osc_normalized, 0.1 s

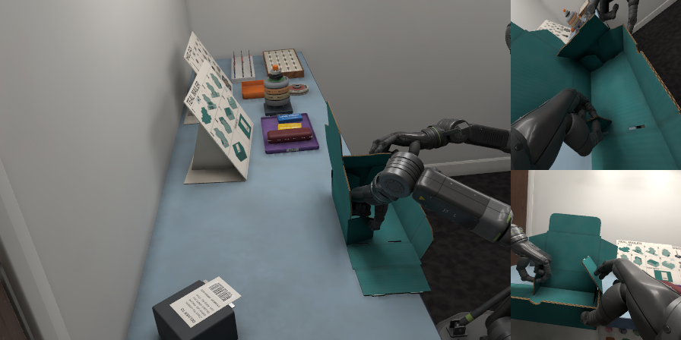R 399 -94 987, 62 50 -60, 76 -22 61, 75, tips 15 1 124, 23 92 125, 6 92 125, -10 40 66, -21 39 60. L 503 98 940, 11 2 -99, -28 96 -1, 0, tips 17 -37 105, 19 -51 108, 7 -46 61, -10 -42 56, -22 -42 51. Base. Camera 747 1003 1617, 1 -88 -48, -100 4 -8

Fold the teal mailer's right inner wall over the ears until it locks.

[0.041, 0.024, 0.000, -0.027, 0.074, 0.001, -0.54, 0.000, 0.000, 0.000, 0.000, 0.000, 0.000, 0.000, 0.000, 0.000, 0.000, 0.000, 0.000, 0.000, 0.000, 0.000, 0.000, 0.000, 0.000, 0.000, 0.000, 0.000, 1.00, 0.000, 0.000, 0.000, 0.000, 0.000, 0.000, 0.000, 0.000, 0.000, 0.000, 0.000, 0.000, 0.000, 0.000, 0.000, 0.000, 0.000, 0.000]
